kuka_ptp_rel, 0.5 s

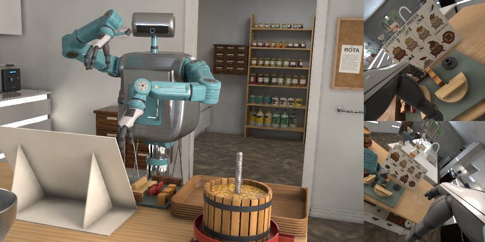R joints 112 11 -67 96 71 -110 77, 457 -4 423, 0 0 -100, 100 0 0, 96, tips 15 -12 123, 21 106 124, 4 106 125. L joints 79 41 -76 88 48 -74 63, 605 241 150, -3 -4 -100, -97 -24 4, 96, tips 15 12 123, 21 -106 124, 4 -106 125. Torso joints 360. Base. Camera 1778 1122 506, -86 -48 -18, -49 87 3

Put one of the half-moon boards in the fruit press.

R: PTP_REL {A1 -0.03, A2 0.07, A3 0.02, A4 0.09, A5 0.01, A6 -0.01, A7 0.02}
L: PTP_REL {A1 1.72, A2 -2.06, A3 -2.50, A4 -0.65, A5 -1.42, A6 -0.22, A7 0.75}
